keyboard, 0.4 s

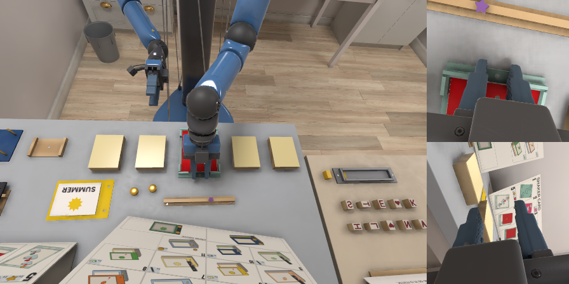R -143 530 443, 5 0 -100, 0 -100 0, 40. L 19 573 209, 2 90 -43, -100 0 -5, 26. Base. Camera 1459, 9 87 48, 99 -10 0

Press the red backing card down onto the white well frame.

L> f1 w4
